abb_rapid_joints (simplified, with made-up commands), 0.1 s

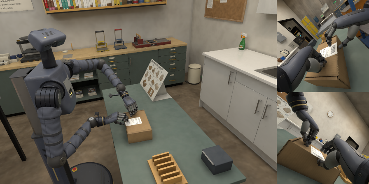R joints -7 17 -54 115 -78 -56 81, 430 -32 899, 77 1 -64, 64 1 77, 32, tips 15 23 125, 21 70 126, 4 70 125, -13 70 122, -27 73 109. L joints 73 46 -106 104 94 -9 -26, 486 44 893, 13 -32 -94, -33 88 -35, 0, tips 14 -48 121, 21 -53 126, 4 -48 123, -13 -51 122, -27 -53 109. Torso joints 747. Base. Camera 396 -1054 1664, 12 87 -47, 98 -17 -6
T_ROB_R: MoveAbsJ [-7.1,17.3,-54.2,114.5,-78.2,-56.1,80.6], v10, fine, tool0;
T_ROB_R: g_MoveTo 31.7;
T_ROB_R: Set_thumb [15.3,23.3,124.7];
T_ROB_R: Set_index [20.8,69.7,125.5];
T_ROB_R: Set_middle [4.0,70.2,125.3];
T_ROB_R: Set_ring [-12.7,70.2,121.9];
T_ROB_R: Set_little [-27.2,72.7,109.5];
T_ROB_L: MoveAbsJ [73.0,45.8,-106.3,104.0,93.7,-9.4,-26.3], v10, fine, tool0;
T_ROB_L: g_MoveTo 0.0;
T_ROB_L: Set_thumb [14.2,-48.1,121.2];
T_ROB_L: Set_index [21.0,-52.5,126.1];
T_ROB_L: Set_middle [3.5,-48.4,122.9];
T_ROB_L: Set_ring [-12.6,-50.8,122.0];
T_ROB_L: Set_little [-27.3,-53.1,109.2];
Set_torso [746.9];
Set_base [0.0,0.0,0.0];

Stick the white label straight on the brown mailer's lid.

T_ROB_R: MoveAbsJ [-6.9,17.3,-54.0,114.4,-77.9,-56.0,80.6], v20, fine, tool0;
T_ROB_R: g_MoveTo 31.9;
T_ROB_R: Set_thumb [15.3,23.5,124.7];
T_ROB_R: Set_index [20.9,69.7,125.6];
T_ROB_R: Set_middle [4.0,70.6,125.3];
T_ROB_R: Set_ring [-12.8,70.1,121.9];
T_ROB_R: Set_little [-27.2,72.5,109.4];
T_ROB_L: MoveAbsJ [72.2,45.3,-106.2,103.1,94.5,-9.6,-27.3], v50, fine, tool0;
T_ROB_L: Set_thumb [18.9,-69.8,109.8];
T_ROB_L: Set_index [19.3,-33.3,117.4];
T_ROB_L: Set_middle [4.5,-42.3,120.3];
T_ROB_L: Set_ring [-12.6,-50.7,122.0];
T_ROB_L: Set_little [-27.4,-53.1,109.2];
Set_base [-0.1,0.0,0.0];
